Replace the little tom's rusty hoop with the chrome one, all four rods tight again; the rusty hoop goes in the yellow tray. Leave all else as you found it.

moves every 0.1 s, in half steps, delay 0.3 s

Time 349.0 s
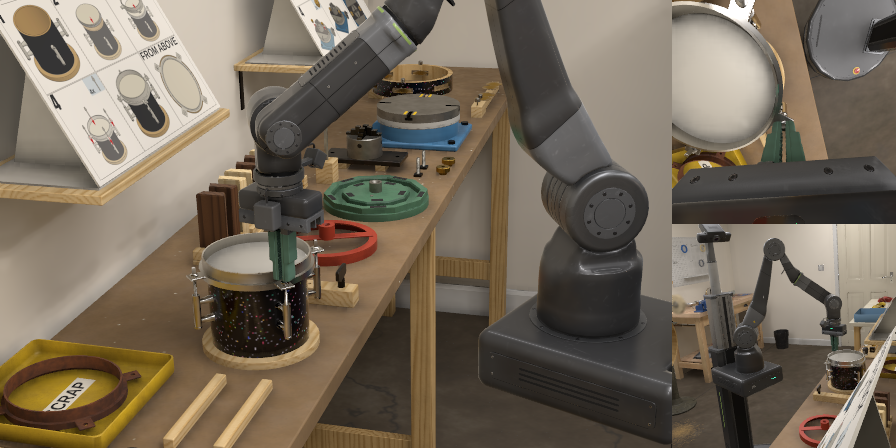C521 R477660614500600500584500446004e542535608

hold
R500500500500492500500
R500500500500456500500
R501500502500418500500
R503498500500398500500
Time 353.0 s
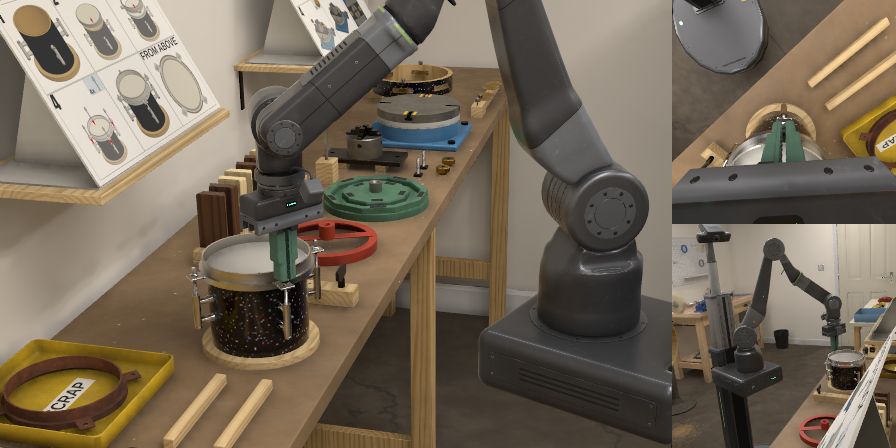C521 R478660614500600500415500448004e542535608

R501500502500606500500
R501500502500606500500
R503500500500606500500
R503500500500604500500
R503500500500604500500
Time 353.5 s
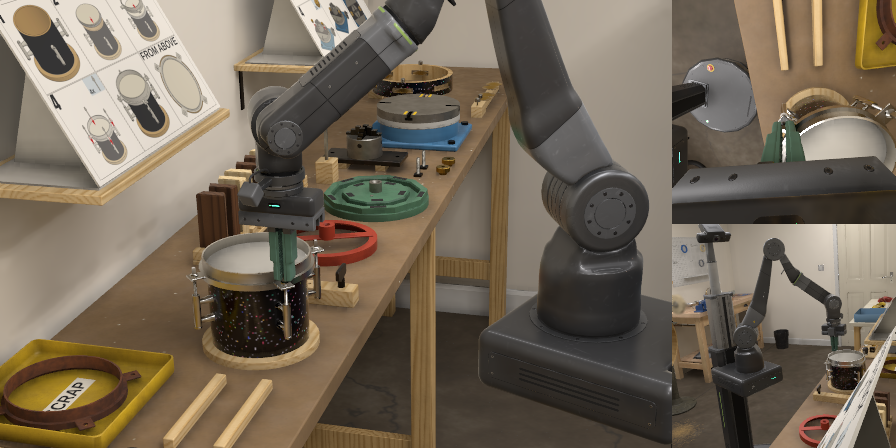C521 R477660614500600500409500542004e542535608

R503500500500606500500
R503500500500606500500
R503500500498606501500
R503500500498606501500
R503500500500606500500
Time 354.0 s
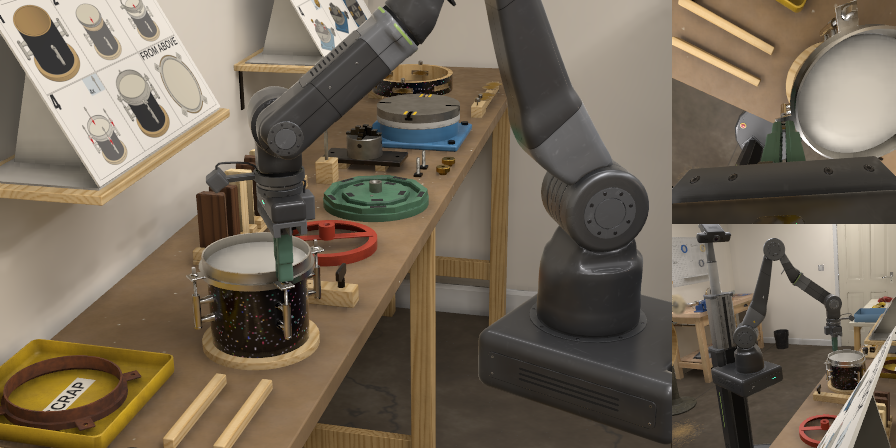C521 R477660614500600501484499599004e542535608

R503500500500606500500
R503500500500606500500
R503500500498606501500
R503500500498606501500
R503500500500604500500
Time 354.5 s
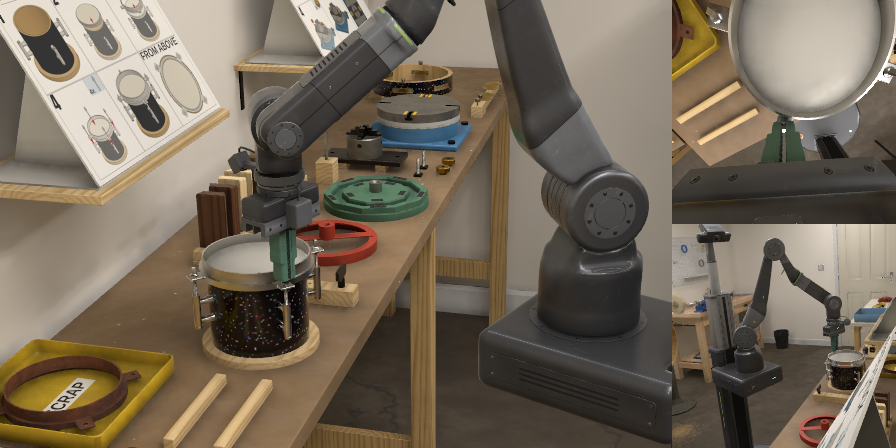C521 R477660615500600501573500568004e542535608

R503500500500604500500
R503500500500606500500
R503500500500600500510
R503500500500562500506
R503500500500522500500
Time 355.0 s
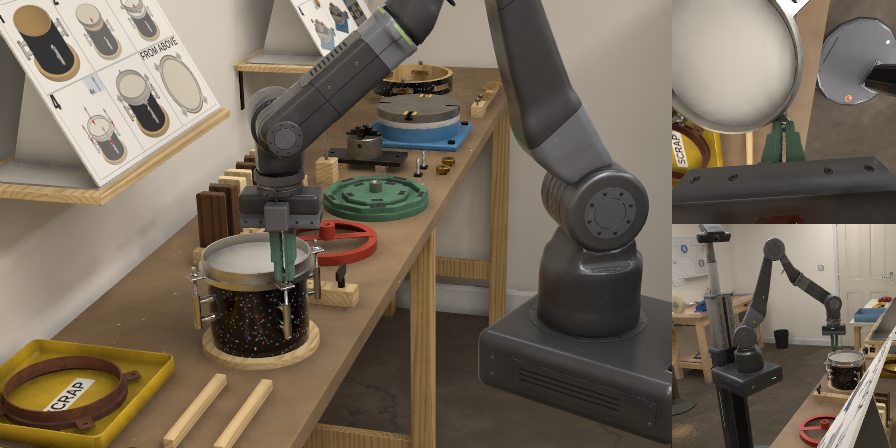C521 R478660615500600500597500477004e542535608

hold
hold
R501498502
hold
hold
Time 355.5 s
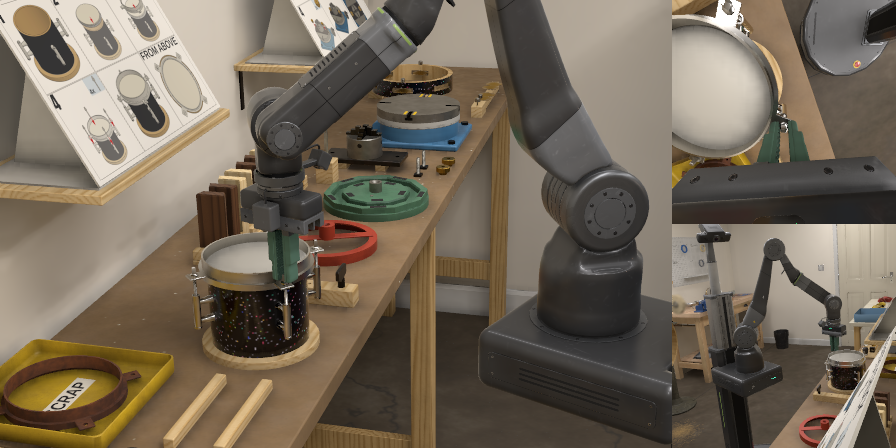C521 R478660614501600500582500443010e542535608

R501498502498456501500
R503498500498414501500
R503498500500396500500
R501500502500394500500
R501500502500394500500
R501498502500394500500
R503498500500394500500
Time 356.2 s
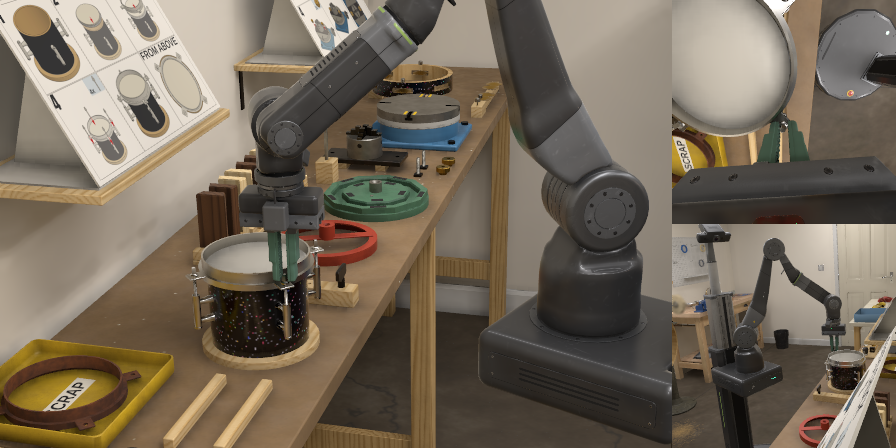C521 R478660614500600500600500490010e542535608

R503498500500396500500
R503500500500396500500
R501500502500394500500
R501498502500394500500
R501498502500394500500
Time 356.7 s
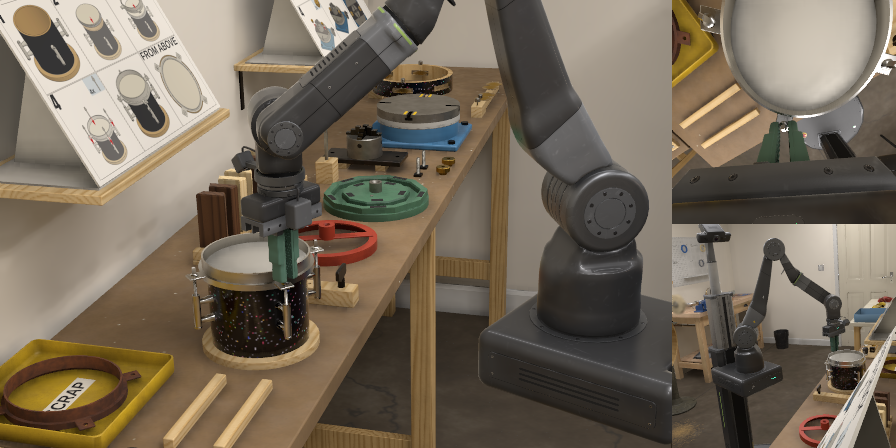C521 R478660615500600500564500577010e542535608

R503498500500394500500
R503500500500394500500
R503500500500394500500
R501498502500394500500
R501498502500396500500
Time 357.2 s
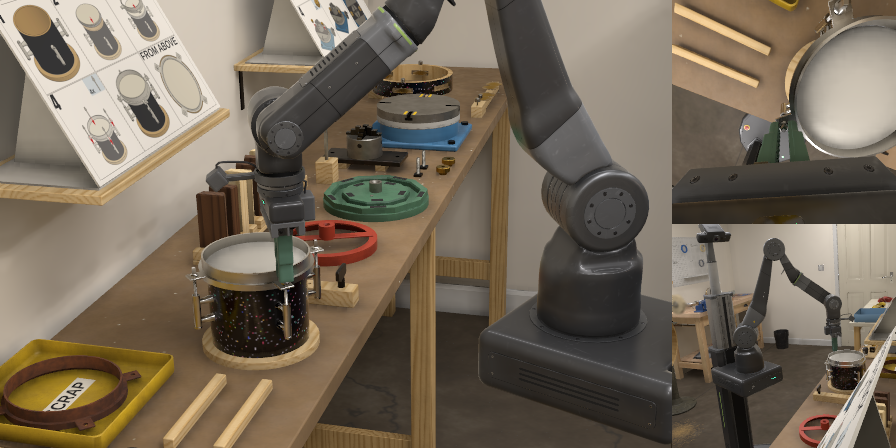C521 R478660615500600500471500596010e542535608

R501498502500396500500
R503500500500394500500
R503500500500394500500
R503498500500394500500
R501498502498394501500
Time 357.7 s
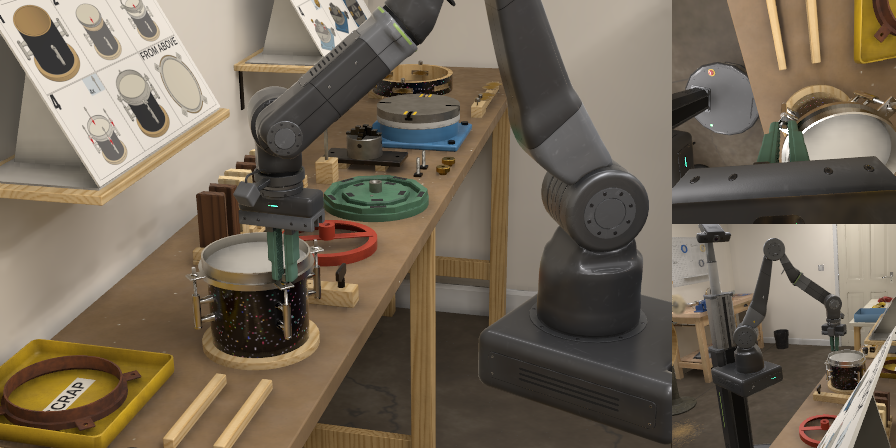C521 R478660615500600500404500529010e542535608

R501498502498394501500
R501500502500402500500
R503498500500438500500
R503498500500478500500
hold
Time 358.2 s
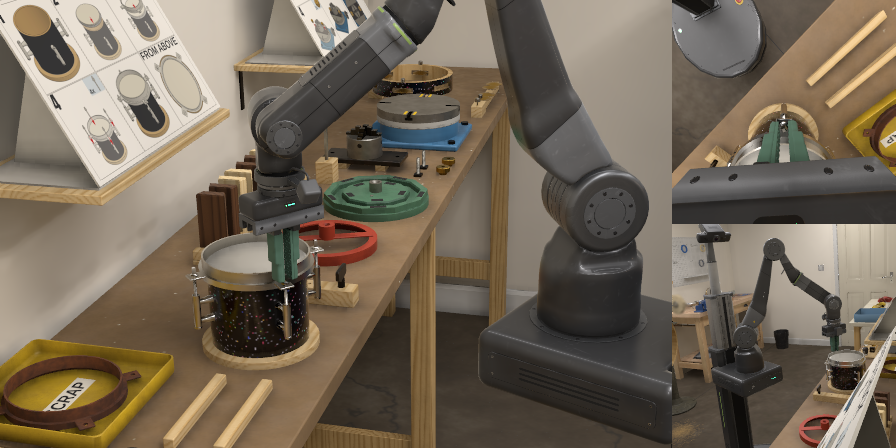C521 R478660615500600500423500436010e542535608

R501500502500500500490
hold
hold
hold
R503498500500508500500
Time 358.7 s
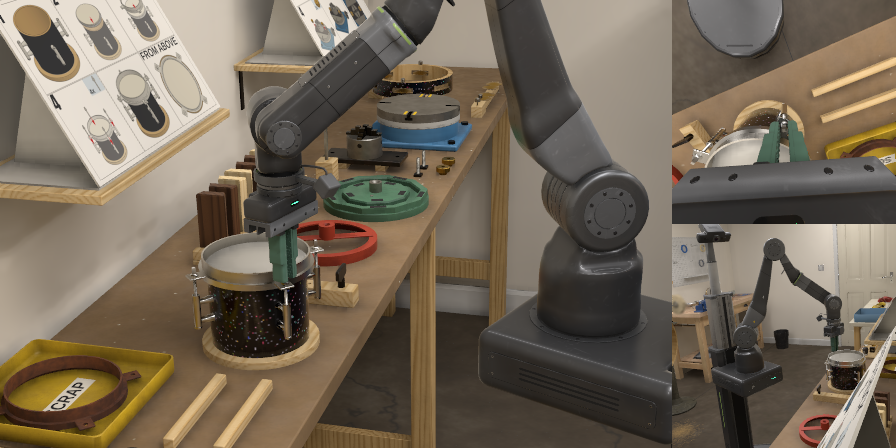C521 R477660614500600500443500418010e542535608

R503498500500544500500
R503498500500582500500
R503498500500602500500
R503498500500606500500
R503498500500606500500
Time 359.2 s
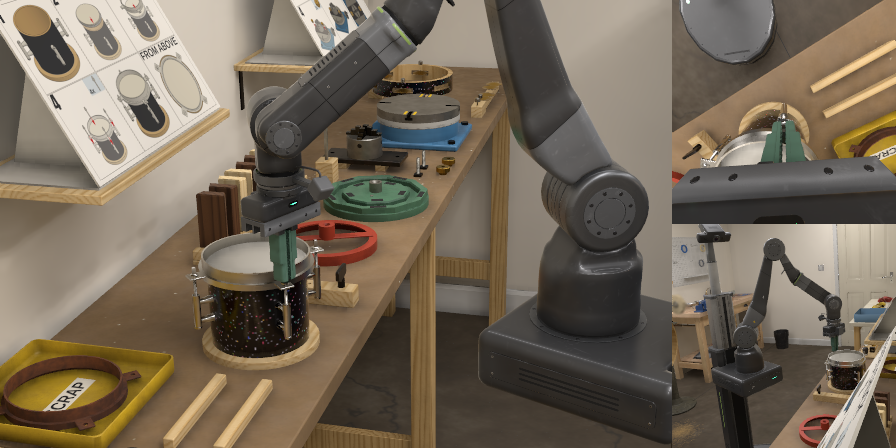C521 R477660615500600500427500432004e542535608

R503498500500606500500
R503498500500606500500
R503498500500604500500
R503498500500604500500
R503498500500606500500
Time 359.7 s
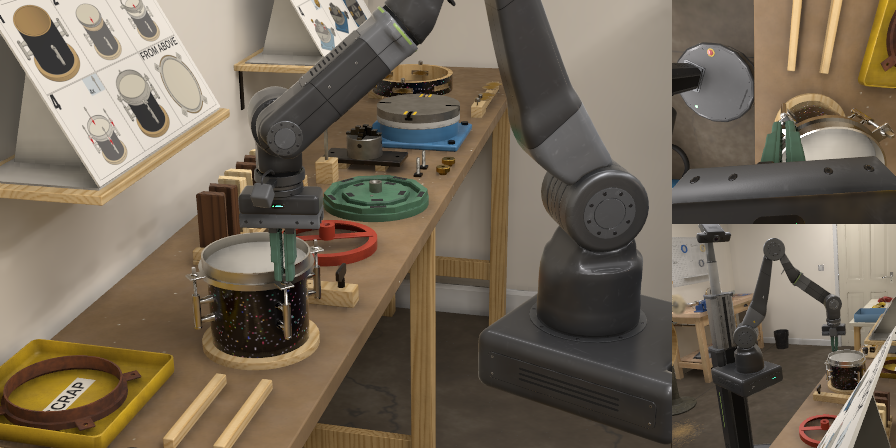C521 R478660615500600500403500523004e542535608

R503498500500606500500
R503498500500606500500
R503498500500606500500
R503498500500606500500
R503498500500606500500
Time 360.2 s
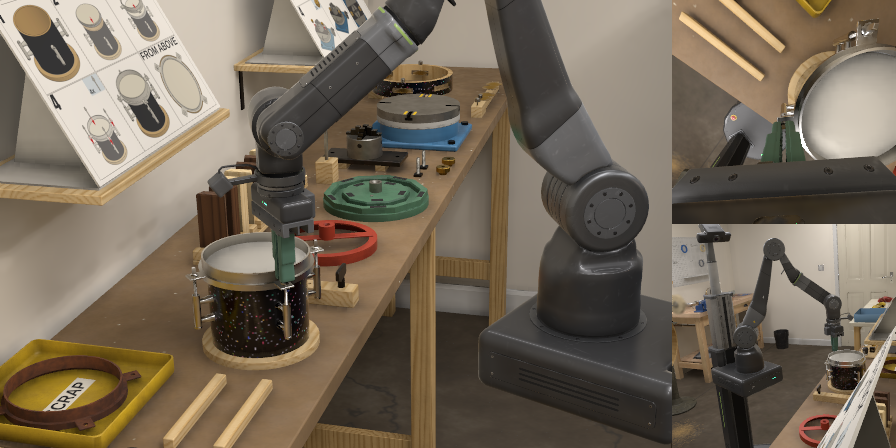C521 R478660614500600500465500594004e542535608

R501498502498606501500
R501498502498606501500
R501498502500606500500
R503498500500604500500
R503498500500604500500
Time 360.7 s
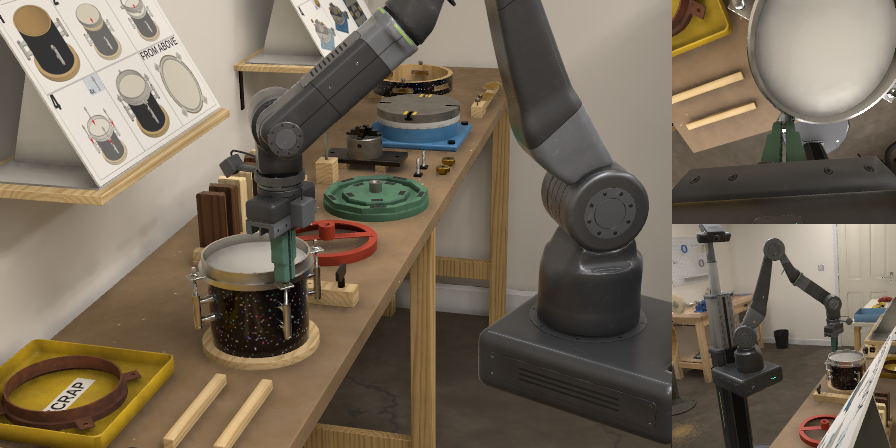C521 R478660614500600500559500581004e542535608

R503498500500606500500
R503498500500606500500
R503498500500606500500
R503498500500598500510
R503498500500562500506
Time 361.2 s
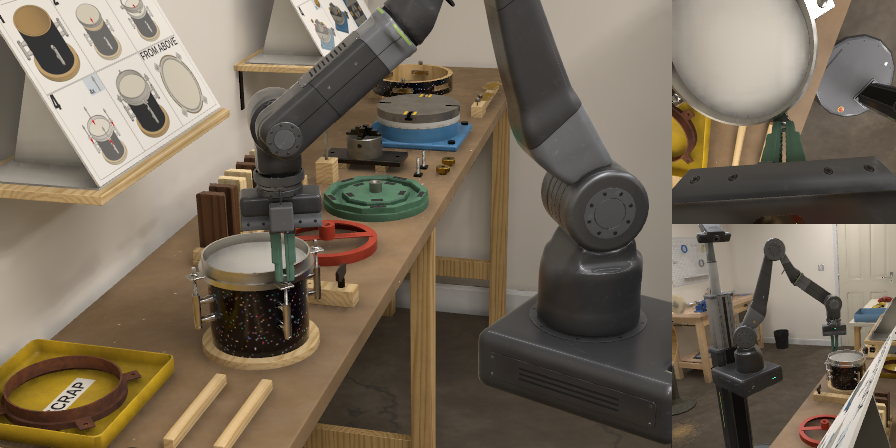C521 R478660614500600500600500497004e542535608

hold
R503498500500504500500
hold
hold
hold
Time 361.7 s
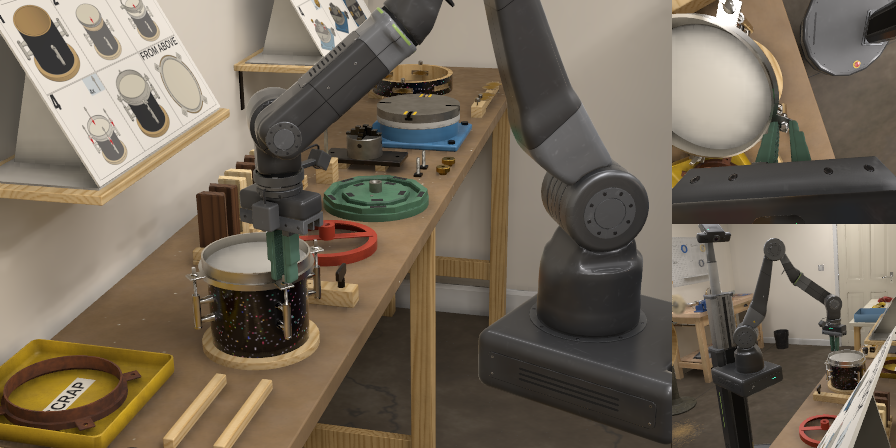C521 R478660614501600500582500443014e542535608

hold
R501500502498456501500
R501500502498412501500
R503498503500396500500
R503498500500396500500
R503498500500394500500
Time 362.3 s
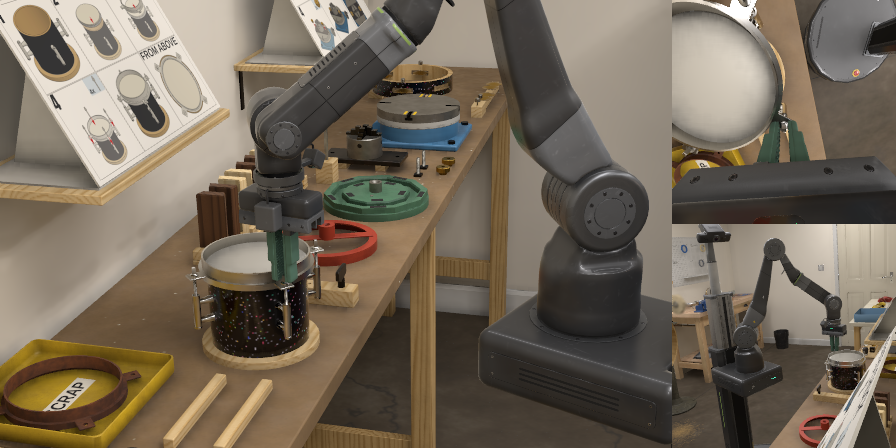C521 R477660614500600500593500462010e542535608

R501500502500394500500
R501500502500394500500
R501498502500394500500
R503498500500394500500
R503498500500394500500
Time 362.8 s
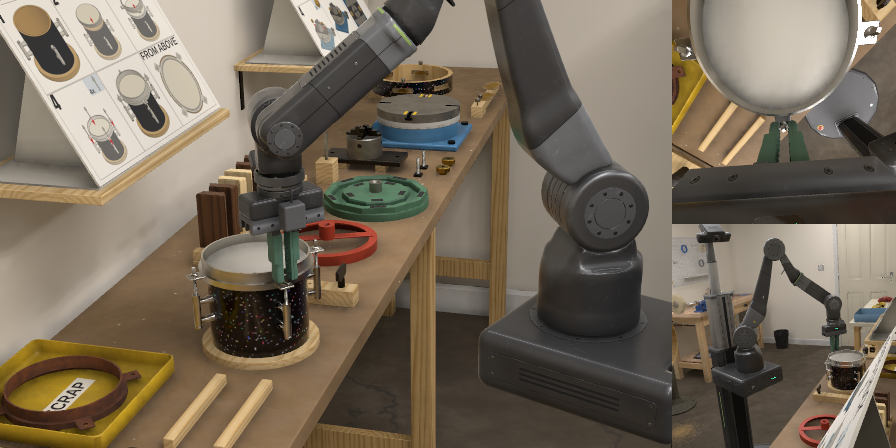C521 R478660615500600500583500555010e542535608

R503500500500394500500
R501500502498396501500
R501498502500396500500
R501498502500394500500
R503498500500394500500
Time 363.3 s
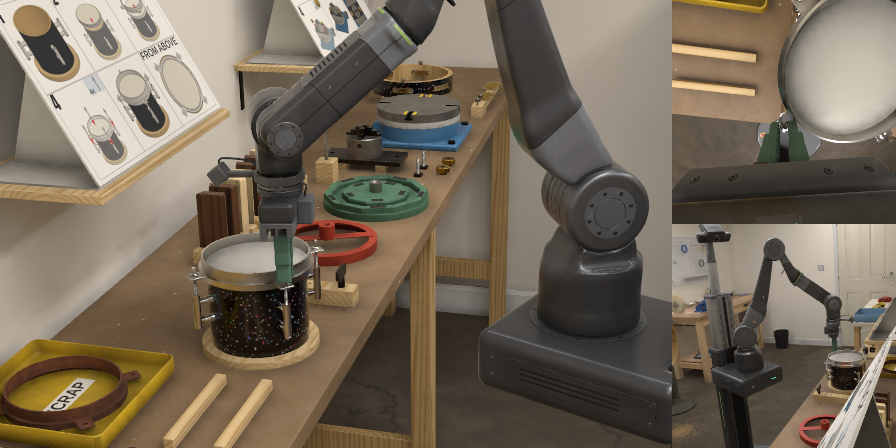C521 R478660614500600500500500600010e542535608

R503500500500394500500
R503498500500394500500
R501498502500394500500
R501498502500394500500
R501500502500394500500
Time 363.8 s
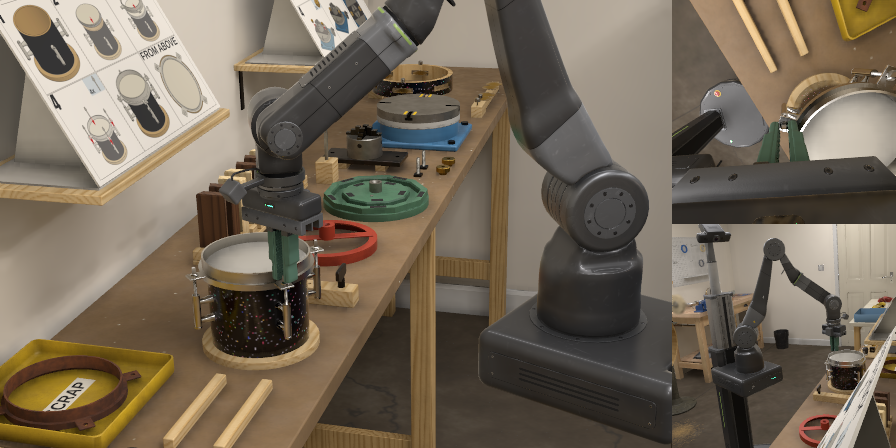C521 R478660614500600500417500555010e542535608

R503500500500396500500
R503498500498396501500
R503498500498394501500
R501498502500400500500
R501500502500438500500
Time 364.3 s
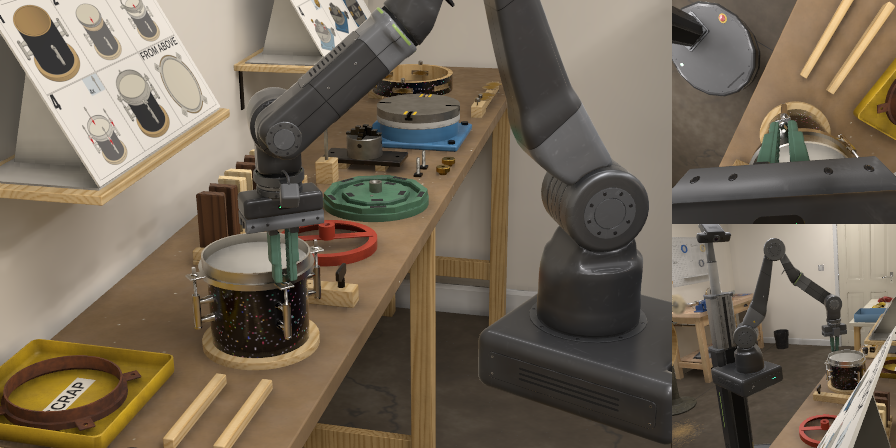C521 R478660614500600500408500462010e542535608

R501500502500478500500
hold
R503498500500500500490
hold
hold
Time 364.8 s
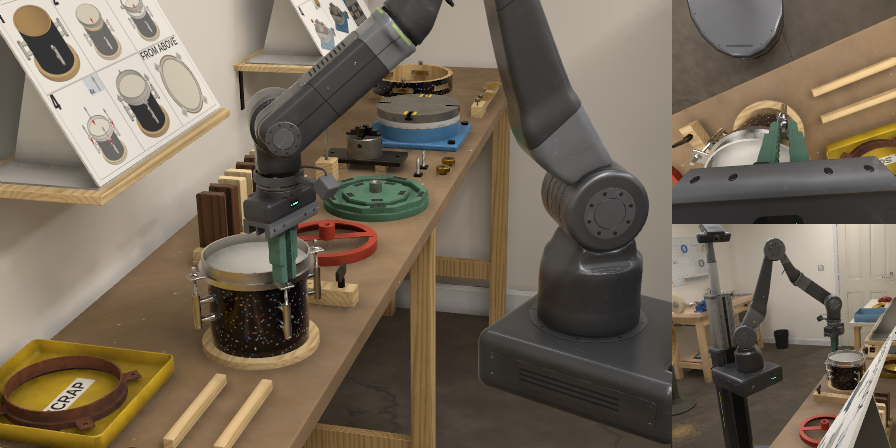C521 R477660614501600500443500418010e542535608

hold
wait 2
R501498502500508500500
R501500502500544500500
R501500502501582502500
R501500502501602502500
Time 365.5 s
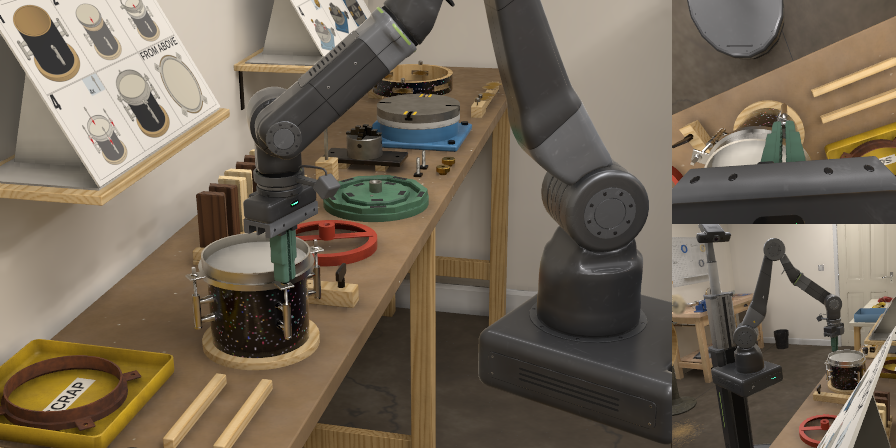C521 R478660614501600500443500418004e542535608

R501500502500606500500
R503500500500606500500
R503500500500606500500
R503500500500606500500
R503500500500606500500
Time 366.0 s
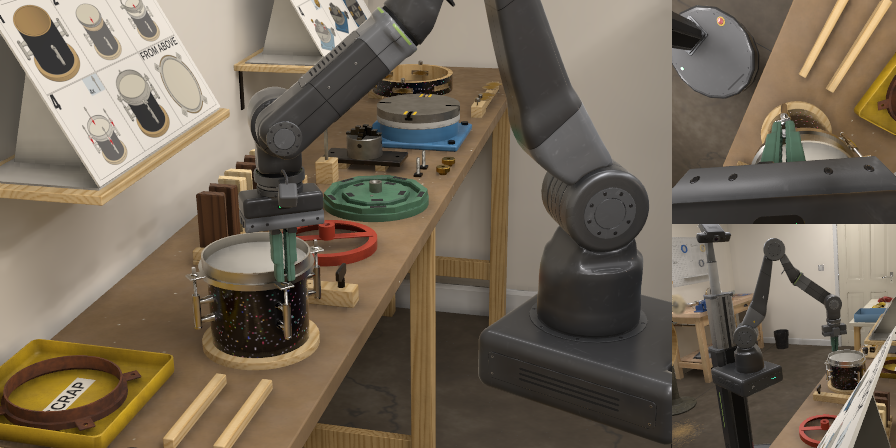C521 R478660614500600500401500484004e542535608

R503500500500604500500
R503500500500604500500
R503500500500606500500
R503500500500606500500
R503500500500606500500
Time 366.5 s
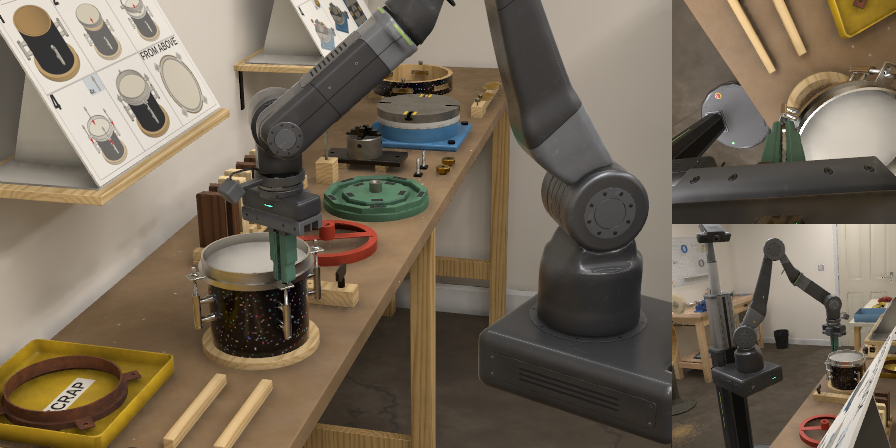C521 R477660614500600500432500573004e542535608

R503500500500606500500
R503500500500606500500
R503500500498606501500
R503500500498606501500
R503500500500606500500
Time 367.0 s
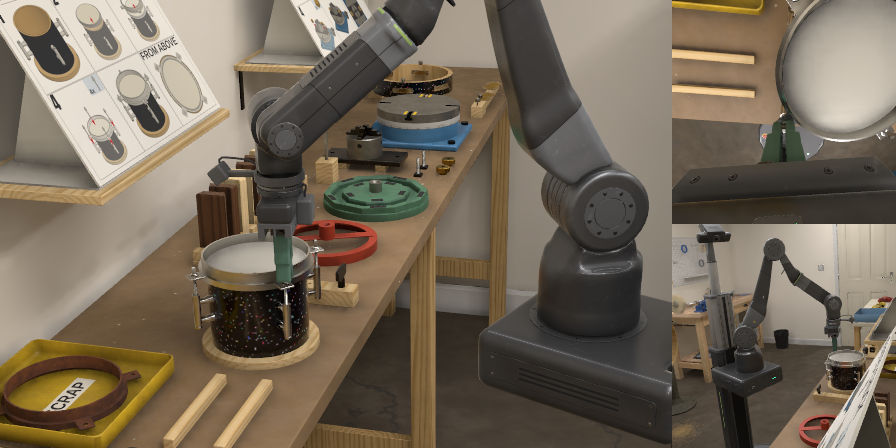C521 R477660614500600501523499597004e542535608

R503500500500604500500
R503500500500604500500
R503500500500606500500
R503500500500606500500
R503500500498606501500
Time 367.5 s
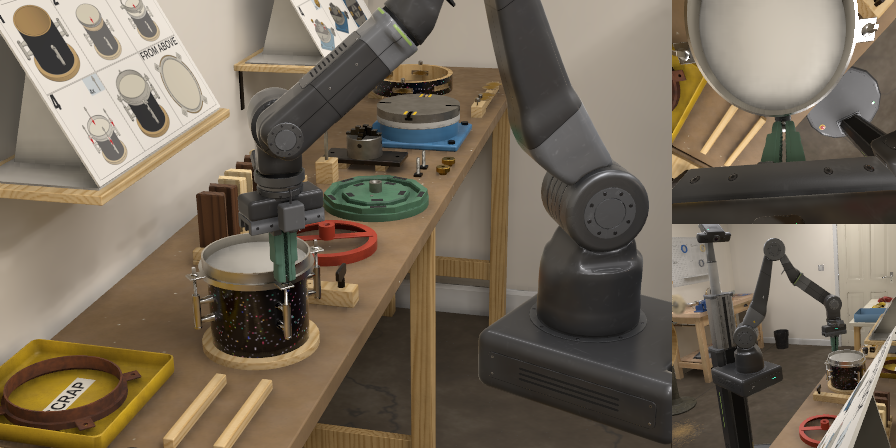C521 R477660615500600501593500535004e542535608

R503500500498598501510
R503498500500562500506
R503498500500524500500
hold
hold
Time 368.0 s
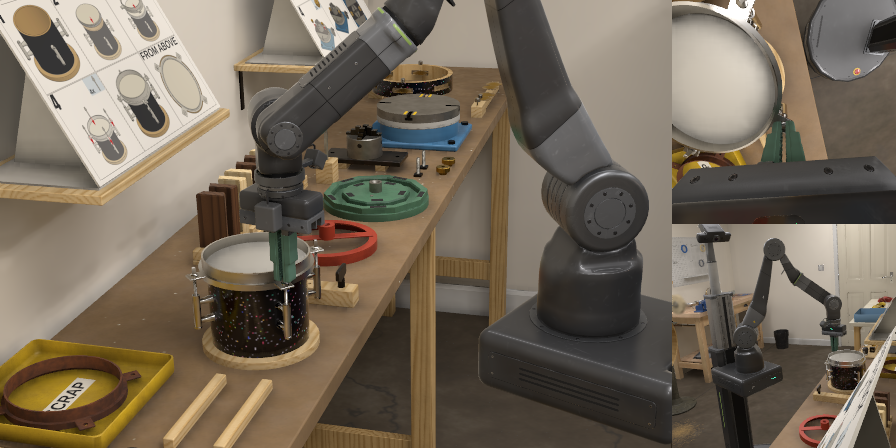C521 R478660615500600500585500447006e542535608

R501500502
hold
hold
hold
R501498502500456500500
R501498502500412500500
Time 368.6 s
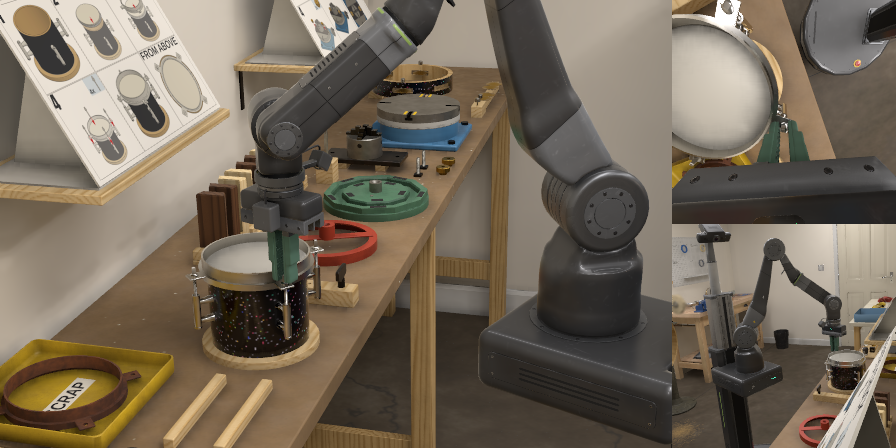C521 R478660614500600500582500443010e542535608

R503498500500396500500
R503500500500394500500
R503500500500394500500
R501498502500394500500
R501498502500394500500
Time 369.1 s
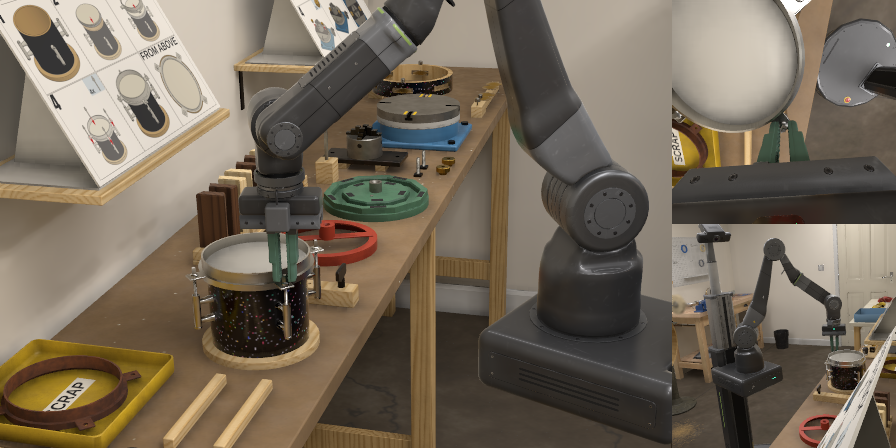C521 R478660614500600500600500500010e542535608

R501498502500394500500
R503500500500396500500
R503498500500396500500
R503498500500394500500
R501498502500394500500
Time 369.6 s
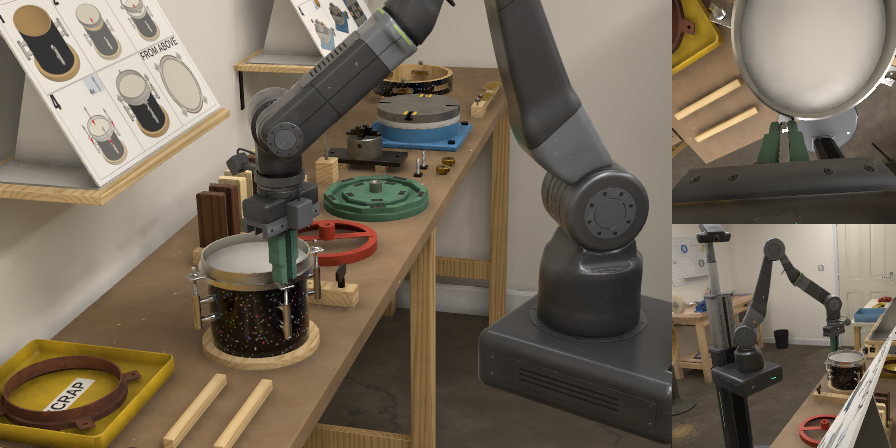C521 R477660615500600500555500583010e542535608

R501500502500394500500
R501500502500394500500
R503498500500394500500
R503498500500394500500
R503498500500394500500
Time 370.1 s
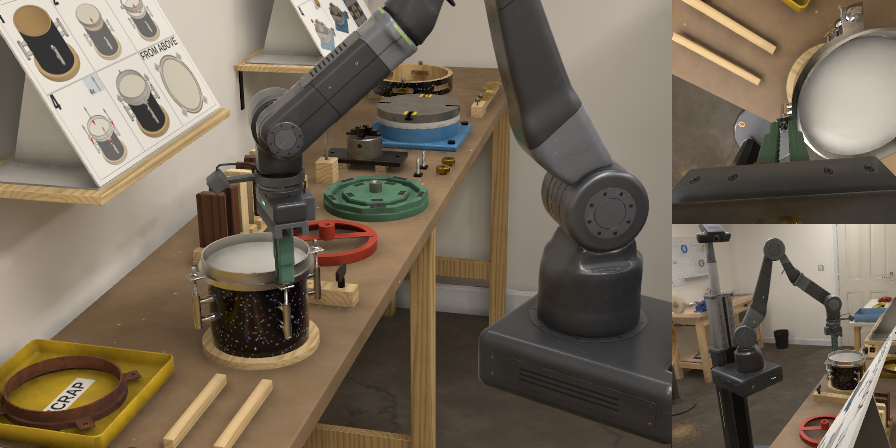C521 R477660615500600500462500592010e542535608

R501500502500396500500
R501500502500396500500
R501500502500394500500
R503498500500394500500
R503498500500394500500
